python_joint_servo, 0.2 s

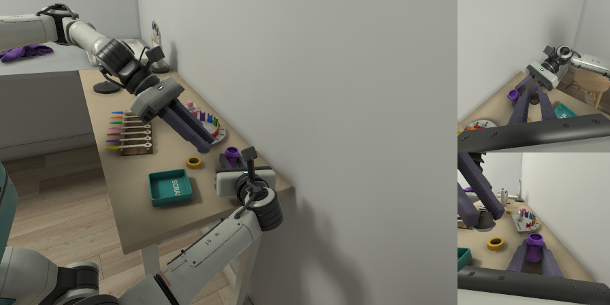R joints 40 -1 -21 63 -102 65 -69, 595 109 21, 19 94 -29, 98 -20 0, 32. L joints 85 57 -90 128 -129 45 45, 508 74 111, 61 -53 -59, -66 -75 0, 23. Torso joints 241. Base. Camera 333 -380 437, 38 72 -58, 91 -40 10
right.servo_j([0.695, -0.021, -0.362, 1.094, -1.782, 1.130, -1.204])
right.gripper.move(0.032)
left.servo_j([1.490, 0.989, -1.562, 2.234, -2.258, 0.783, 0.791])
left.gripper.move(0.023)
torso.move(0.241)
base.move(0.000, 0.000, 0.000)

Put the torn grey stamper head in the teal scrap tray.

right.servo_j([0.696, -0.021, -0.362, 1.094, -1.782, 1.130, -1.203])
right.gripper.move(0.000)
left.servo_j([1.487, 1.079, -1.625, 2.305, -2.115, 0.616, 0.536])
left.gripper.move(0.020)
